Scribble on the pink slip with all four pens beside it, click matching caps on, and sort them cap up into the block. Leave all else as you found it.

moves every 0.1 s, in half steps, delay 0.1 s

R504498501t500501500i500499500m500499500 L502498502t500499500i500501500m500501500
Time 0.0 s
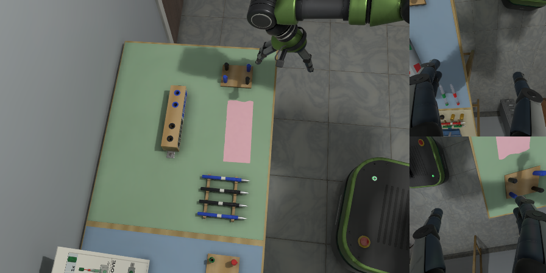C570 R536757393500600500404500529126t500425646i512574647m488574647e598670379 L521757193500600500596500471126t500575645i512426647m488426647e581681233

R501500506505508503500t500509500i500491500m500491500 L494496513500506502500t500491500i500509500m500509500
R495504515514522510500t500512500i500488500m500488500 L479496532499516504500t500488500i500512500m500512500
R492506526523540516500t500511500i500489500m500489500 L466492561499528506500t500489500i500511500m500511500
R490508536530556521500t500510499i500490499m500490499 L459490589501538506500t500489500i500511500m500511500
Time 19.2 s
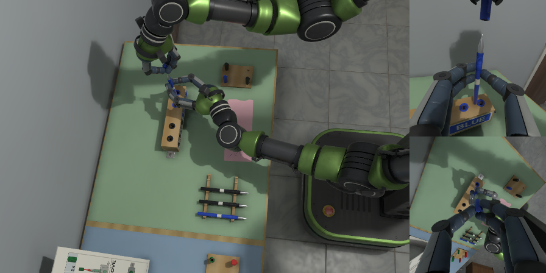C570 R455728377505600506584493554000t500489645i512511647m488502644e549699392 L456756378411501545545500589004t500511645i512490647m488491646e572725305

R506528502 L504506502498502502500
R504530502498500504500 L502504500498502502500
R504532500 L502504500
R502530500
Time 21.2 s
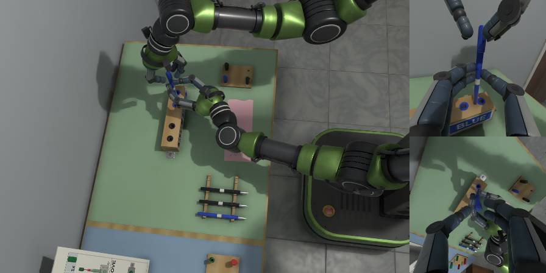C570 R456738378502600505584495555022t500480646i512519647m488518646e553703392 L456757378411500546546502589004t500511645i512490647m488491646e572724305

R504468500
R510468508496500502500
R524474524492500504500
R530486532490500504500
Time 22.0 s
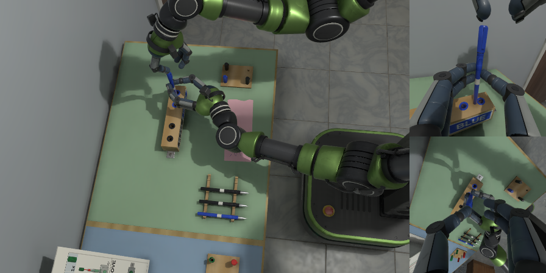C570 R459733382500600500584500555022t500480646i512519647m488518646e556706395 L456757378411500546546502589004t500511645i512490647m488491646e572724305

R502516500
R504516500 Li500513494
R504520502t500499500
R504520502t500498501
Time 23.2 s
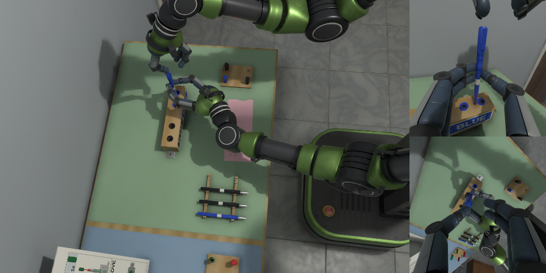C570 R459731382500600500584500555025t500477647i512519647m488518646e555706396 L456757378411500546546502589004t500512645i512491646m488491646e572725305

hold
hold
hold
L502494504502500500500
R502498500 L504490510
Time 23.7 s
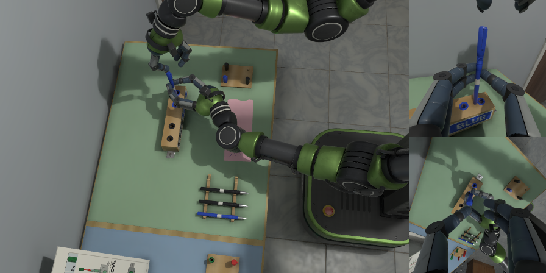C570 R459731382500600501584500555022t500479646i512519647m488518646e555706395 L456757378411500546546502589004t500512645i512491646m488491646e572724305

L504490518504500500500
L504494520
L504500514
L502504508502500502500
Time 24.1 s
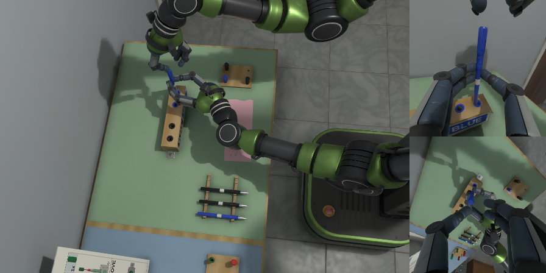C570 R459731382500600501584500555022t500479646i512519647m488518646e555706395 L456756381411500546546500589004t500512645i512491646m488491646e571724306

L502508502
L502514500
L502520500500500500500
L504528500
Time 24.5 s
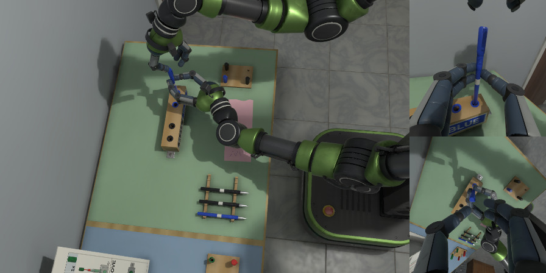C570 R459731382500600501584500555022t500479646i512519647m488518646e555706395 L456757382411499546546500589004t500512645i512491646m488491646e570723307

L504532500
L502534500
L502532498
L502526498
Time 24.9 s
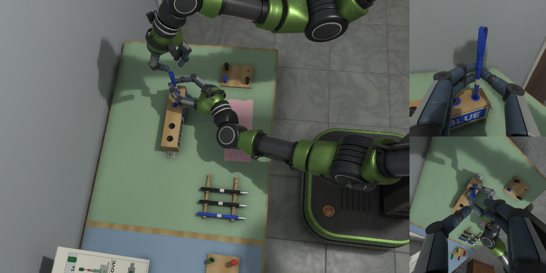C570 R459731382500600501584500555022t500479646i512519647m488518646e555706395 L456763382411499546546500589004t500512645i512491646m488491646e566721309

L502514498
hold
hold
hold
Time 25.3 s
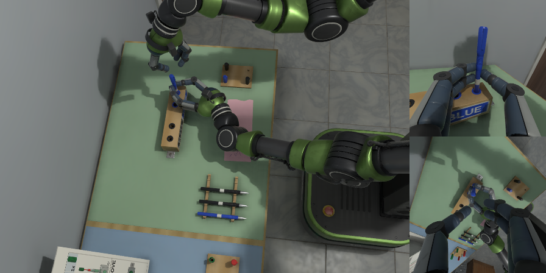C570 R459731382500600501584500555022t500479646i512519647m488518646e555706395 L456766382411499546546500589004t500512645i512491646m488491646e564720310

hold
R514500522i500501500m500502500 Lt500493497i500507497m500506498
R529500546 L506498498t500499500i500501500m500501500
R545502574 L524496490t500501500i500499500m500499500
R555504593 L544492478498500502500t500502500i500497500m500497500
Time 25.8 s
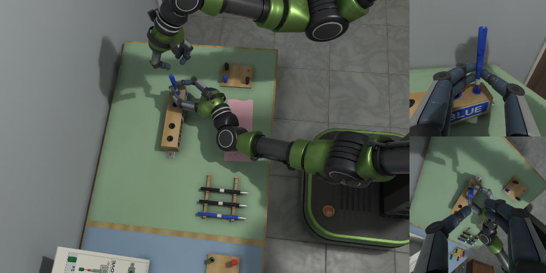C570 R461731385500600501584500555023t500479646i512519647m488520646e556707397 L456766381411499546546499589005t500513645i512490647m488490647e565720310

R565508603 L558488455486504514500t500503499i500496499m500496499
R573520603 L559486437472508530500t500504500i500494500m500495500
R577548575 L549486421457514546500m500495500
R576578539 L537488414447518557500
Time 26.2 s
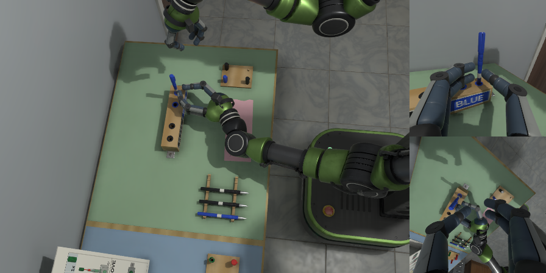C570 R472733402500600500584500555024t500479646i512520647m488520646e567715405 L465764374413495549548512587014t500516645i512485647m488486646e578728301

R570602499 L529490410441520561500
R564612473 L527492410437520561500
R560614457500500500500 L527490412433522559500
R555610453 L525488412431522557500
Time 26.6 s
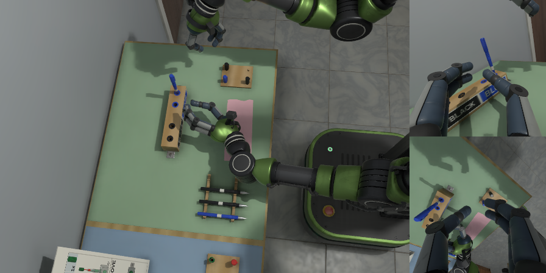C570 R483749403500600500584500555024t500479646i512520647m488520646e581724403 L470763360423485562545555570017t500518645i512483647m488483646e585730294

R550598457 L525488412429522553500
R544584466 L523490412427522549500
R534564474 L523490412425522547500
R524546480 L523490412422522543500
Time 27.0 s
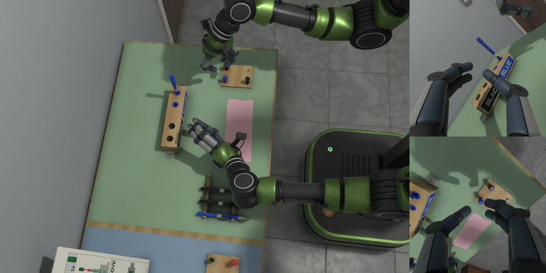C570 R491765396500600500584500555024t500479646i512520647m488520646e591728401 L474761346436491576529589535017t500518645i512483647m488483646e589731291

R514528488 L525492414420524539500
L525494414418524535500
L525498414416524529500
L525500414414524523500
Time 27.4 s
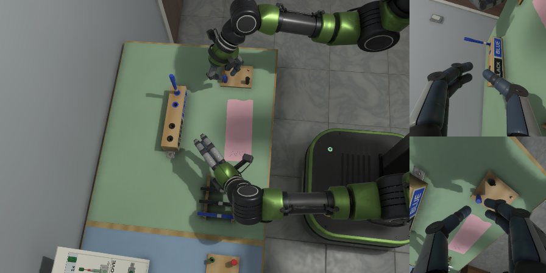C570 R493770394500600500584500555024t500479646i512520647m488520646e593729400 L478761332447514583509599489017t500518645i512483647m488483646e593732289

L525504414412524515500
L527508414412524509500
L527510414412524501500
L527512414412524495500
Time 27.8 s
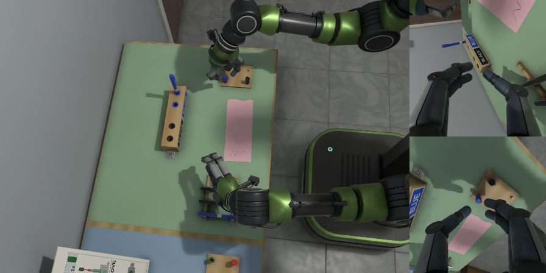C570 R493770394500600500584500555024t500479646i512520647m488520646e593729400 L482763317455549574496582443017t500518645i512483647m488483646e594732289

L525512414412522487500
L525514416412520479500
L523520420416518471500
L521528428420516463500
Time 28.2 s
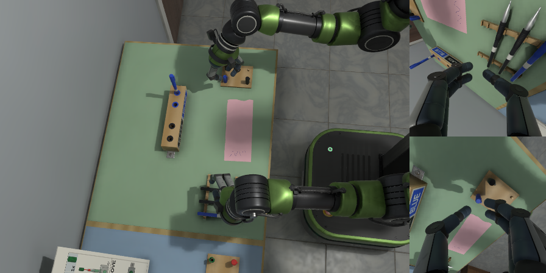C570 R493770394500600500584500555024t500479646i512520647m488520646e593729400 L487766302468583546491546411018t500518645i512483647m488483646e590731290

L517532442430514459500
L514534456440512459500
L508528470454510465500
L506522480466506472500
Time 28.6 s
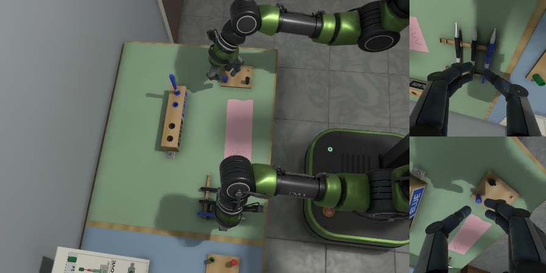C570 R493770394500600500584500555024t500479646i512520647m488520646e593729400 L490772291490599512490511401018t500518645i512483647m488483646e581729293

L504512490480504482500
L504506496
hold
hold
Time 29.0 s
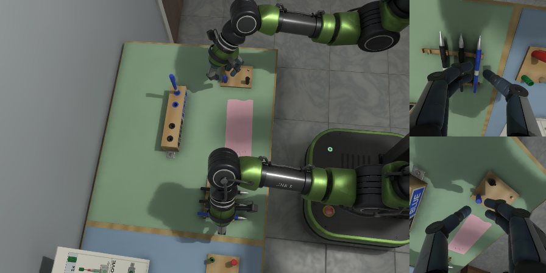C570 R493770394500600500584500555024t500479646i512520647m488520646e593729400 L490775288500600500488500401018t500518645i512483647m488483646e578728294

hold
hold
hold
L500500502
R500498500
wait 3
L502512500
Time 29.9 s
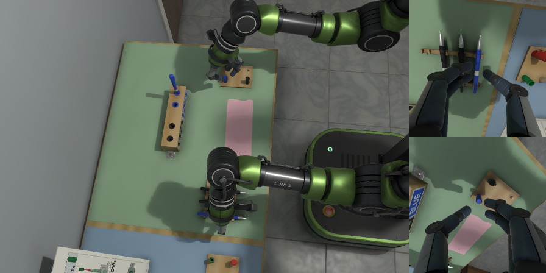C570 R493770394500600500584500555024t500479646i512520647m488520646e593729400 L490775289501600500488500401018t500518645i512483647m488483646e577728294

L502526502500500502500
L502534502
L502534502
L500528500
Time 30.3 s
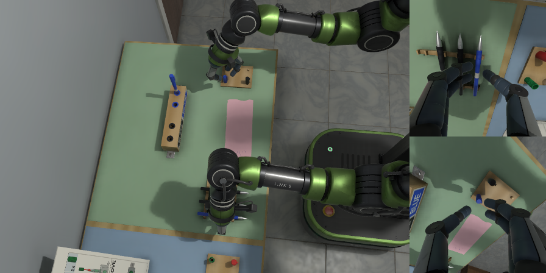C570 R493770394500600500584500555024t500479646i512520647m488520646e593729400 L490779289500600500488500401018t500518645i512483647m488483646e578728294

L502520500
hold
L502504500
hold
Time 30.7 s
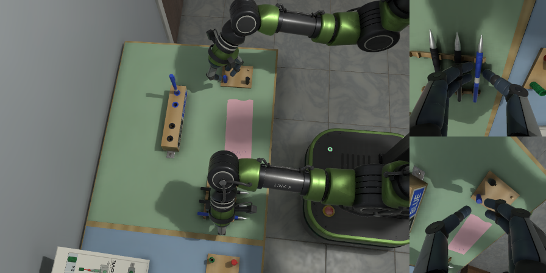C570 R493770394500600500584500555024t500479646i512520647m488520646e593729400 L490782289500600500488500401017t500518645i512484647m488483646e578728294

Lt500495500i500505500m500504500
hold
Lt500495500i500505500m500504500
Lt500495500i500505500m500504500
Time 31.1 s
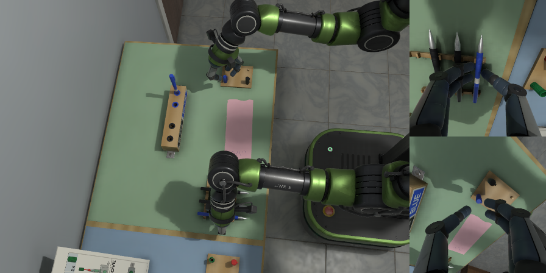C570 R493770394500600500584500555024t500479646i512520647m488520646e593729400 L490783289500600500488500401010t500514645i512487647m488486646e578728294

Lt500500501i500501500m500504500
Lt500501500m500504500
Lt500496498i500504498m500502499
Lt500489495i500508497m500505498
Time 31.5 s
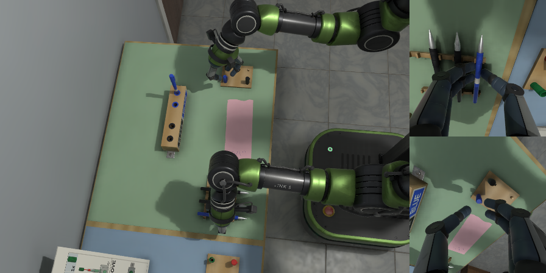C570 R493770394500600500584500555024t500479646i512520647m488520646e593729400 L490783289500600500488500401008t500514646i512488647m488489647e578728294

Lt500483493i500512496m500509496
Lt500483492i500513495m500511495
hold
Lt500485493i500514494
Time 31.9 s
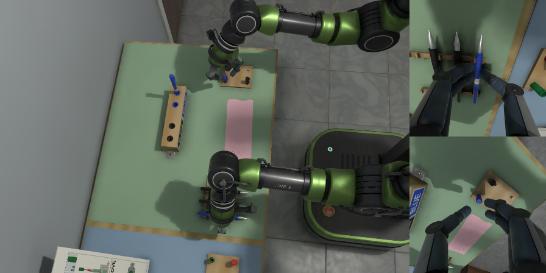C570 R493770394500600500584500555024t500479646i512520647m488520646e593729400 L490783289500600500488500401005t500511645i512489647m488489646e578728294

Lm500511495
hold
hold
L502484500500502506500
L504470504502502514500
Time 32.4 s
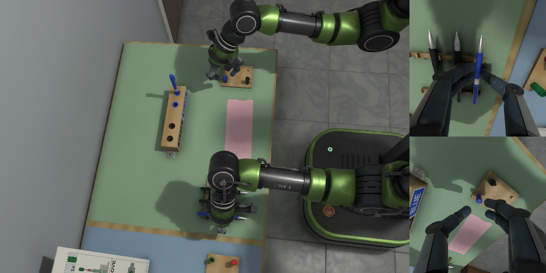C570 R493770394500600500584500555024t500479646i512520647m488520646e593729400 L490783289500600500488500401004t500511645i512489647m488489646e578728294

L506460520502500524500
L510456542504500530500
L515462572504500536500
L519468598504500540500
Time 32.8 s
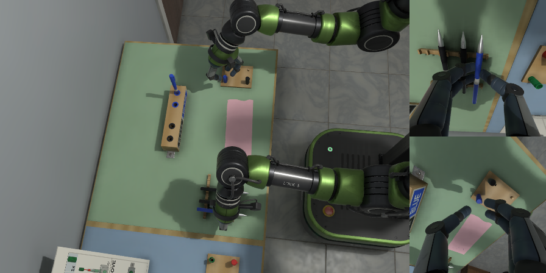C570 R493770394500600500584500555024t500479646i512520647m488520646e593729400 L490777292489599501487500401004t500511645i512489647m488489646e584730294

L521474618506500542500
L521478626506500544500
L521482630507500546500
L523486632507502548500
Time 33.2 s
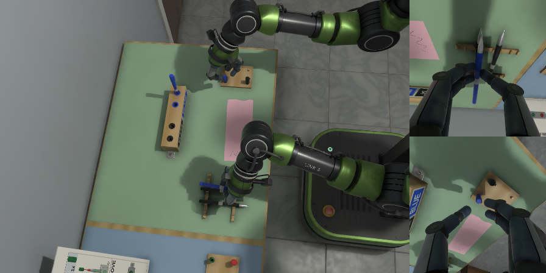C570 R493770394500600500584500555024t500479646i512520647m488520646e593729400 L493773309467594504487499401004t500511645i512489647m488489646e594732295

R502498500 L523496628509502550500
L521506622509502550500
L519512606508502544500
L515512592506502538500
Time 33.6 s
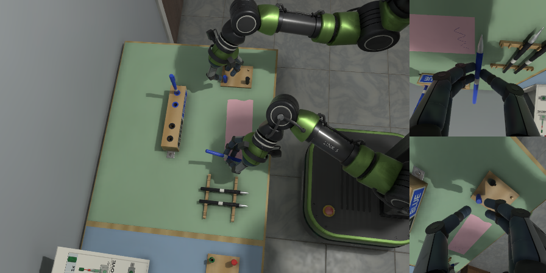C570 R493770394500600500584500555024t500479646i512520647m488520646e593729400 L496772333439579507487499401004t500511645i512489647m488489646e601733294

L513510570504500530500
L511508550504500522500
L506504530
L504500514502502506500
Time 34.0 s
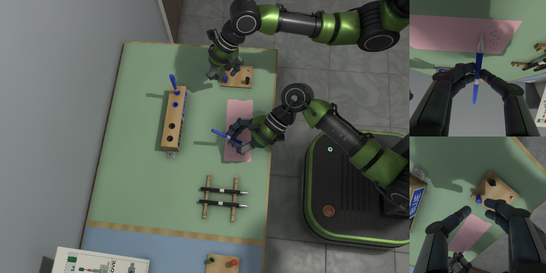C570 R493770394500600500584500555024t500479646i512520647m488520646e593729400 L498773344427568509487500401004t500511645i512489647m488489646e602732295

hold
hold
hold
hold
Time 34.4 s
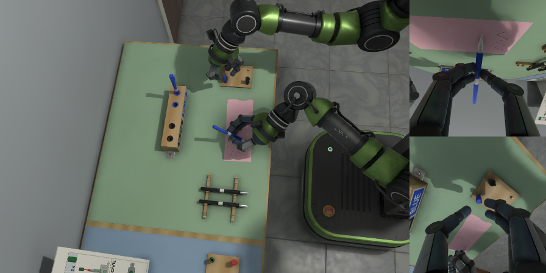C570 R493770394500600500584500555024t500479646i512520647m488520646e593729400 L498773345426567510487500401004t500511645i512489647m488489646e602732295

L502500498
hold
L502500496
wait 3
R502512500500502500500 L502502500500498500500
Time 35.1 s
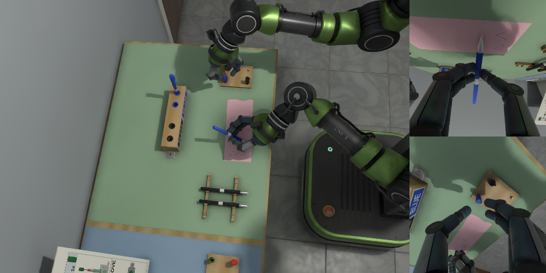C570 R493770394500600500584500555024t500479646i512520647m488520646e593729400 L498773345426567510487500401004t500511645i512489647m488489646e602733295

R504524500 L502508500
R504534500 L500510500
R504534500 L498510500500498500500t500486494m500512495
R502528500 L494506506
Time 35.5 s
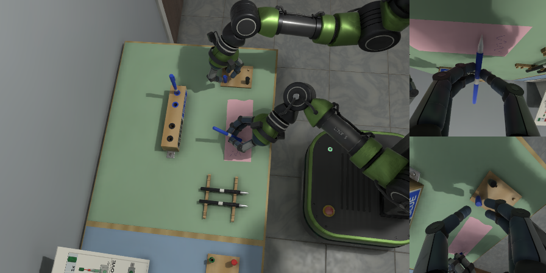C570 R493775394500600500584500554024t500479646i512520647m488520646e594729400 L498775345426567509488500401004t500511645i512489647m488489646e602732296

R502520500t500504500i500496500m500496500 L492502512
R502512500t500505500i500495500 L492500518
Rt500505500i500495500m500496500 L492500516
Rt500505500i500495500m500495500 L490498500
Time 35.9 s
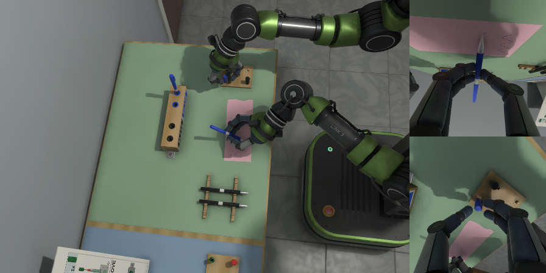C570 R493778394500600500584500554016t500484646i512516647m488517646e594729400 L496775347426567509488500401004t500511645i512490646m488489646e599732298

Rt500505500i500495500 L490498482
Rt500505500i500495500m500495500 L488498468
Rt500505500i500494500m500495500 L488500466
Rt500500499i500499499m500495500 L490500486
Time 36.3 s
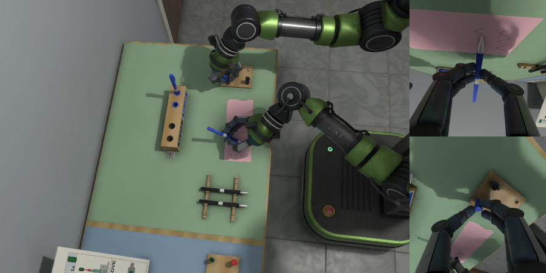C570 R493778394500600500584500554007t500488646i512512648m488512646e594729400 L494775344426567509488500401004t500511645i512490646m488489646e600732297

Rt500499499m500495500 L492500510
Ri500500499m500495500 L492498528
Ri500499500m500498500 L492498534
Rt500504499i500496499m500499499 L490498514
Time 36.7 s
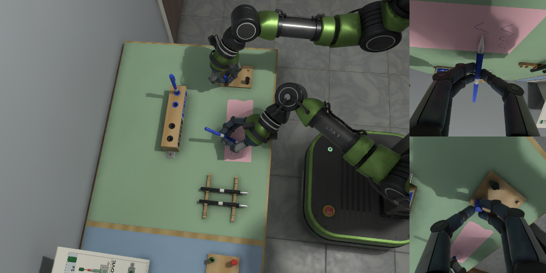C570 R493778394500600500584500554006t500487645i512512647m488506647e594729400 L492775347426567509488500401004t500511645i512490646m488489646e598732299

Rt500507498i500494498m500498498 L490498490
Rt500505499i500495499m500499499 L490498470
Ri500495498 L490498466
Rt500503499i500494498m500499500 L490500486
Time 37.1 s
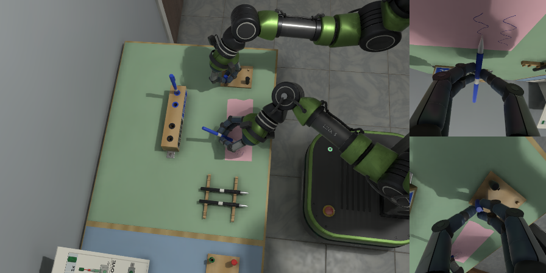C570 R493778394500600500584500554002t500489645i512512647m488505645e594729400 L490775344426567509488500401004t500511645i512490646m488489646e598732298

Rt500504499 L490500510
Ri500493498 L492500528
L492498532
Rt500505498m500499500 L492498514
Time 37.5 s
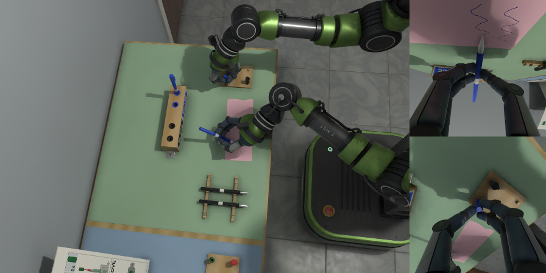C570 R493778394500600500584500554002t500490645i512512647m488504645e594729400 L489775347426567509488500401004t500511645i512490646m488489646e595731301

Ri500492497 L490498490
L488498472
L488494466
L484476474t500486494m500513494
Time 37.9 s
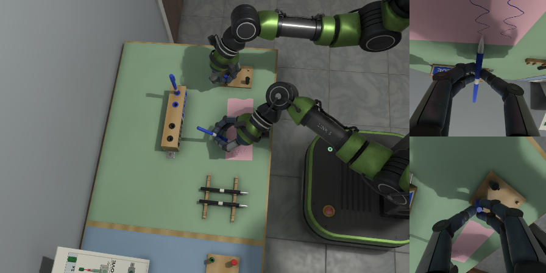C570 R493778394500600500584500554001t500490645i512512647m488504645e594729400 L487775345426567509488500401004t500511645i512490646m488489646e595731301

L480456488504498500500
L476448502522490494500
L474454510544482488500
L474462516562476481500
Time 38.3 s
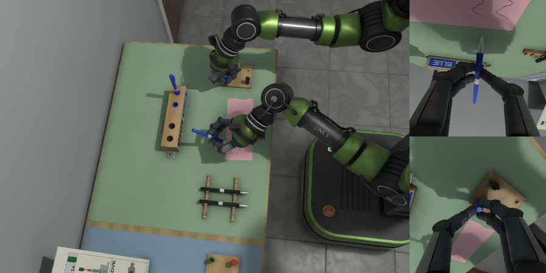C570 R493778394500600500584500554001t500490645i512512647m488504645e594729400 L483768344428568513493511401004t500511645i512490646m488490646e593731301

L474468516574472479500
R502488498 L476472518578470477500
R502474498 L476472518580468477500
R502456500 L478474520580468475500
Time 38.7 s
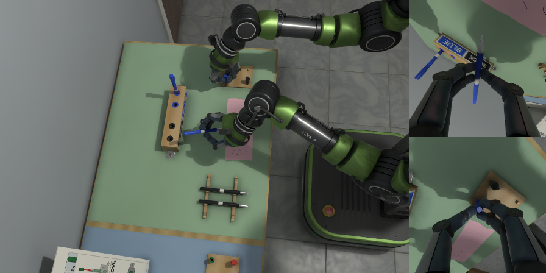C570 R493776394500600500584500554001t500490645i512512647m488504645e594729400 L479764347433568530512550414004t500511645i512490646m488490646e588730301

R498440498 L476474520580470475500
R486426496 L476476520580470477500
R470416490502500498500 L476476520580470477500
R454410487 L478476520580470477500
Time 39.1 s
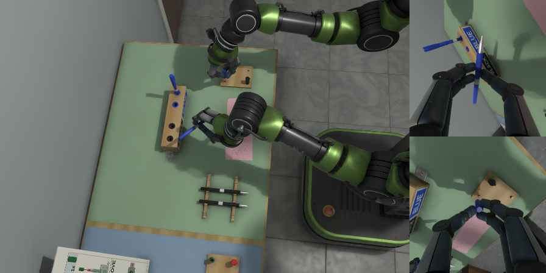C570 R492767394500600500584500554000t500490645i512512647m488504645e593728400 L475761351435561545531576443004t500511645i512490646m488490646e584729301

R442408483504500498500 L478476518580470475500
R434408481504500496500 L478478518580470475500
R432406481504500496500 L476478520580468477500
R432406479504500496500 L476484522580468477500
